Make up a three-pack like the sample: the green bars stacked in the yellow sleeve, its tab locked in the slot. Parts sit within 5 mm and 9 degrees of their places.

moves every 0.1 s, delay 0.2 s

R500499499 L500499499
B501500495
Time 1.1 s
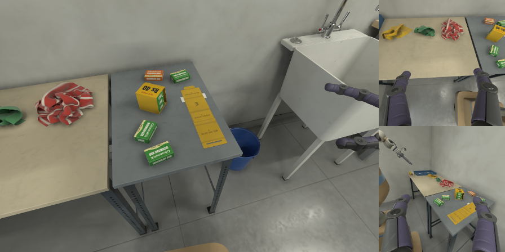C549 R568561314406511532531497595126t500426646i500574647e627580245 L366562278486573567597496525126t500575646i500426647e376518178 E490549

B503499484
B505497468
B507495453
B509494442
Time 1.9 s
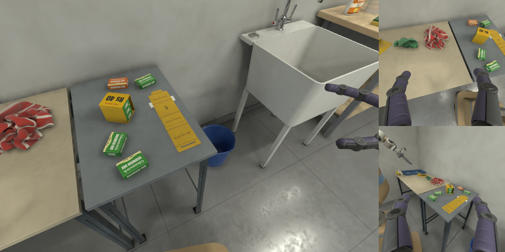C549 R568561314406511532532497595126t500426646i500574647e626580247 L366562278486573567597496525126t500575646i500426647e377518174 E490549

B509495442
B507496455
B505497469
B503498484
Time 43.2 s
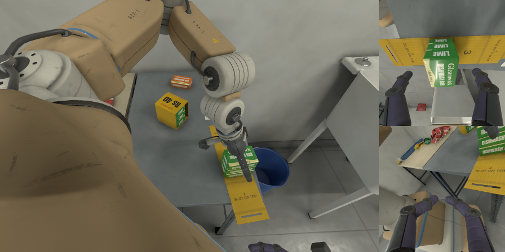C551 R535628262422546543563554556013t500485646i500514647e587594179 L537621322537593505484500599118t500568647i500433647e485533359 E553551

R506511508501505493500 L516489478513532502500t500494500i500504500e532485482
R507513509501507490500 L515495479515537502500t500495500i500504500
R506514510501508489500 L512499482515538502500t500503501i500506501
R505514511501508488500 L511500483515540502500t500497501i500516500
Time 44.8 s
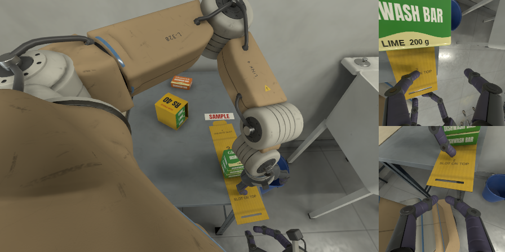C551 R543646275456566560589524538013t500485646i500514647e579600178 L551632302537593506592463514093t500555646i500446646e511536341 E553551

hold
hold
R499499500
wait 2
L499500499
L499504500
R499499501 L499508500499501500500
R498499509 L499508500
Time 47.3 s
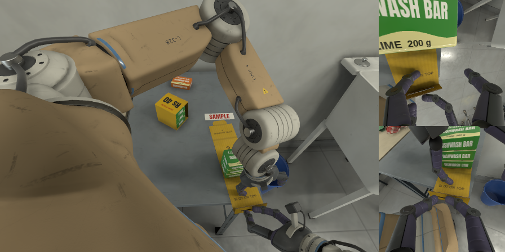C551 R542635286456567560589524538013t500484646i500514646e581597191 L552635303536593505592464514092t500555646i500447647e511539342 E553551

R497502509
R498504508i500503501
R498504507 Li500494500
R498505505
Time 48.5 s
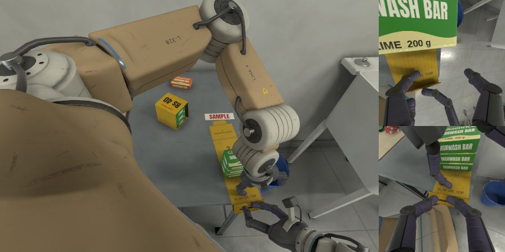C551 R541635288456567560589524538015t500484646i500517647e580597193 L552635302536593505592464514092t500555646i500446647e511539341 E553551

R501507487i500499500
R501511489i500498499
R501513492 Li500493500
R500509495i500498499
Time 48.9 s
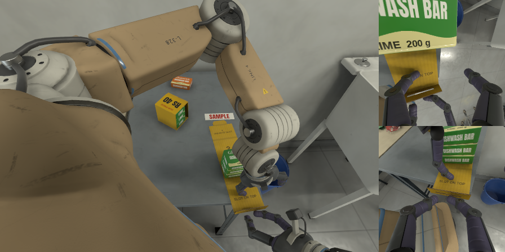C551 R542638282456567560589524538016t500484646i500517648e580598188 L552635302536593505592464514092t500555646i500446646e511539341 E553551

R499503498
hold
hold
R493506501 L499491500t500489498i500511497
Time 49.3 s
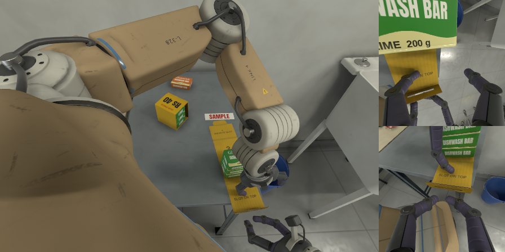C551 R542641281456567560589524538014t500484646i500515647e579599185 L552635302536593505592464514092t500555646i500446646e511539342 E553551

R488512503 L499478500t500488498i500512497
R486512507 L499465500t500490497e500471500
R488508511 L499461499t500494496i500510493
R491501514501500501500 L498459503500500501500t500497496
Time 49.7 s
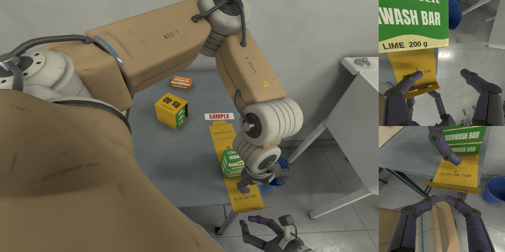C551 R539645282456567560589524539014t500484646i500515647e577600185 L551629302537593505592463514073t500545645i500455644e510536342 E553551

R495492515502500501500 L496460511500500503500t500495493i500505494
R498482511504500500500 L491471528500500505500t500495498i500504501
R501475506506501500500e506497498 L486487543499500506500t500499499i500501499
R502472508509500502500 L483498552499500507500t500498500i500503499
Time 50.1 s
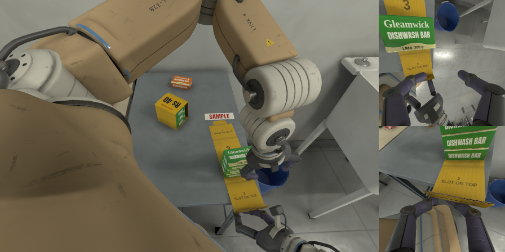C551 R536644288455565561589524539014t500484646i500515647e574601190 L550612306535594505593465514059t500539639i500463637e507522343 E553551

R503474512511500502500 L482503555499500508500t500495501i500509497
R504479517512500502500 L482508555499500509500t500501500i500499499
R504483521513500502500 L482511556499500509500t500501498e474505513
R503492524512500502500 L482513555499500510500t500503497
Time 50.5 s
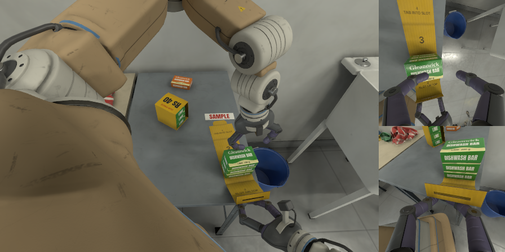C551 R538633292455556570589520542014t500484646i500515646e576600189 L544612328524597503596475514050t500535639i500469636e490520354 E553551

R502501524510500502500 L483514553499500509500i500497500
R501506520507500501500i500501501 L482518554499499509500t500500499
R500507513504501500500 L483519551500500508500
R499505505i500502501 L485521545500500507500
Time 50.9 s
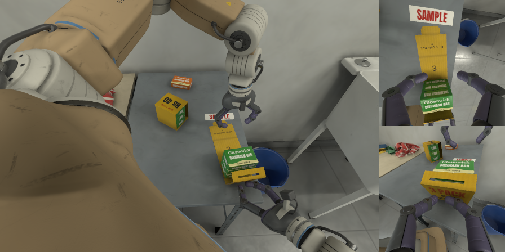C551 R539631303453543577588516545012t500484646i500513646e574601192 L536619352511599500598489515057t500537636i500464637e481524359 E553551

L489523535500500505500e510520499
L493525521501500503500e510522499
Ri500502501 L496525509501500502500
Ri500503501 L499522502501500501500
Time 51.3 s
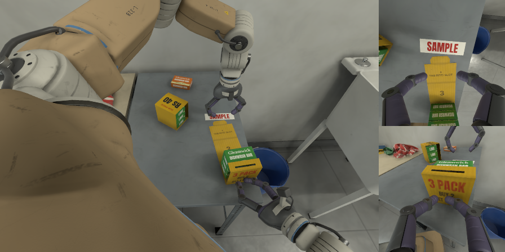C551 R539633305453541578588515545012t500484646i500514646e572601194 L530629370501600499599499515057t500537636i500464637e483530359 E553551

L500519499
L500511498
hold
Ri500503501
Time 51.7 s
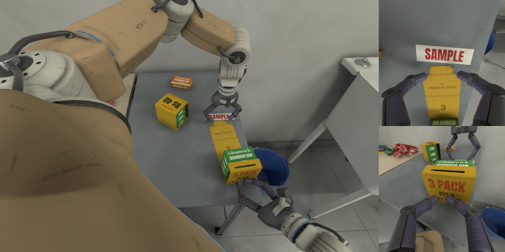C551 R539633305453541578588515545013t500484646i500514646e572601194 L530639371500600499599501515057t500537636i500464637e486537358 E553551

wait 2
Ri500503501
hold
R500498499
hold
Ri500503501
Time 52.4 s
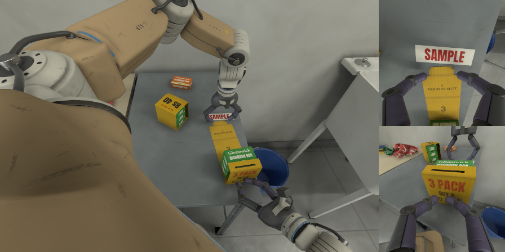C551 R539633305453541578588515545013t500484646i500514647e572601194 L529639371500600500599500515057t500537636i500464637e486538358 E553551

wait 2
L500504498
R500499499 L500508498501500500500
L499508498
L499505498
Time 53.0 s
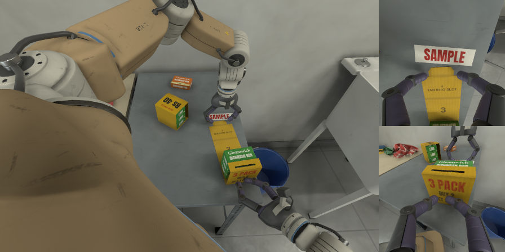C551 R539633305453541578588515544014t500484646i500515647e572601194 L530641371500600500599500515057t500537636i500464637e486539358 E553551

hold
L499501498
hold
hold
L499503498t500496495i500505494
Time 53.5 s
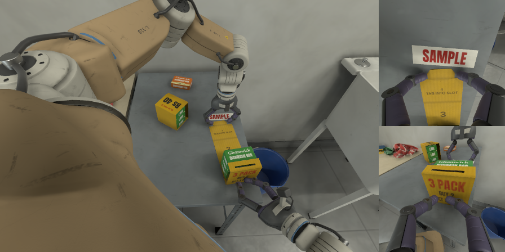C551 R539633305453541578588515544014t500484646i500515647e572601195 L530643371500600500599500515057t500537636i500464636e487540358 E553551

L499504498
L499504499t500496495i500505495
Ri500502500 L499502499t500498498i500500499
Li500499501
Lt500499501i500500501
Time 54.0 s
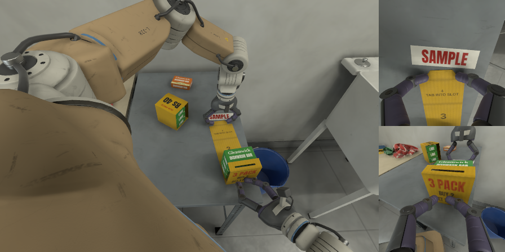C551 R539633305453541578588515544014t500484646i500515647e572601195 L530644371500600500599500515048t500533630i500468631e487541358 E553551

Lt500499504i500505499
Ri500501501 Lt500498503i500506499
Lt500498501i500507498
Lt500497500i500508498
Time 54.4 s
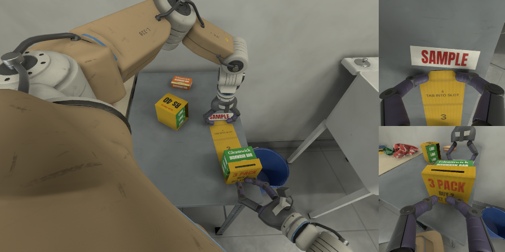C551 R539633305453541578588515544014t500484646i500516646e572601195 L530644371500600500599500515048t500533631i500468630e487541358 E553551

hold
Ri500500501 Lt500496499i500510497
Ri500500501 L499500498t500495499
Ri500500499 L499494497502500501500t500494499i500511497
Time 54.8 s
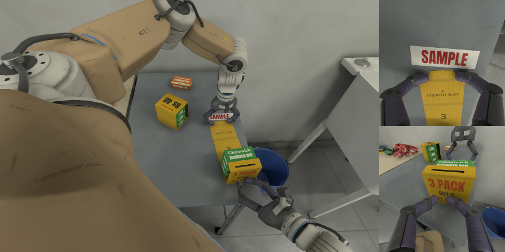C551 R539633305453541578588515544014t500484646i500515647e572601195 L530644372501600500599499515048t500533631i500468631e487541358 E553551

Ri500500499 L499485497505500502500
L500475495509500502500t500492498i500513496
L500470492511500502500
L501467489513500502500t500491497i500515494
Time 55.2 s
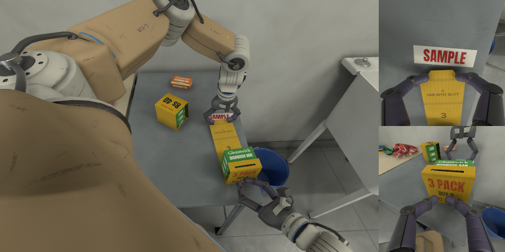C551 R539633305453541578588515544013t500484646i500515646e572601194 L529641371499600505599500515048t500533632i500469631e487539358 E553551

L502466486514500503500
Ri500501501 L503466482514500503500
L503467479514500503500
L504469477513500503500e527478481
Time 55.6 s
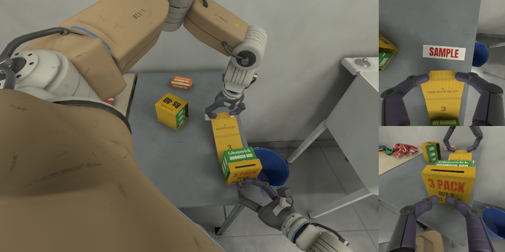C551 R539633305453541578588515544013t500484646i500515646e572601194 L530627368497597525599499515048t500533632i500469631e488531357 E553551

L504472476513500503500e534476473
L503476477512500503500e533476470
L503481480510499502500e528481472
L501489488e517490482
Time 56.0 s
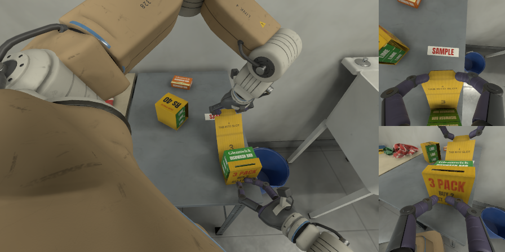C551 R539633305453541578588515544013t500484646i500515647e572601194 L531614360494590544599499515048t500533632i500469631e498521350 E553551

hold
L499499499500500501500
hold
hold
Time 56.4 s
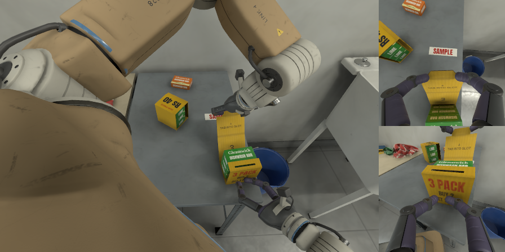C551 R539633305453541578588515545013t500484646i500514647e572601195 L532611356493586550599499515048t500533632i500469631e505515343 E553551

hold
hold
L499499498
L499499497
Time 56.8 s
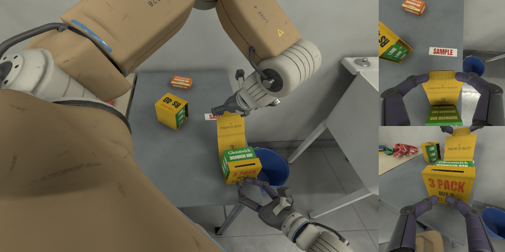C551 R539633305453541578588515544013t500484646i500514647e572601195 L532611356493586550599500515048t500533632i500469631e505515342 E553551

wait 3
Ri500502500 L499499498t500495499i500507498
L499498497t500501500i500501500e502495496
L499495496t500502503i500498503e503491493
L500492495t500502503i500497504e503491493
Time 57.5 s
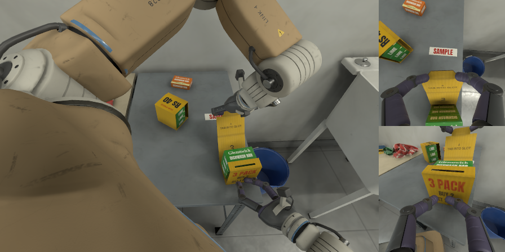C551 R539633305453541578588515544013t500484646i500515647e572601195 L532611356493586550599500515048t500533632i500469631e505515342 E553551

Li500496504
Lt500501501
Ri500501501 Li500498501
hold
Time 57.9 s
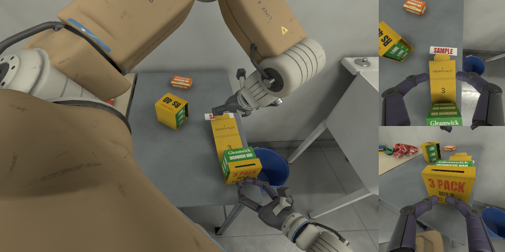C551 R539633305453541578588515545014t500484646i500515646e572601195 L532609355492586550599500515053t500535635i500466635e506512340 E553551

L499498499
Lt500501500
L499501502498496497500t500488495i500512495
L498505507495488491500
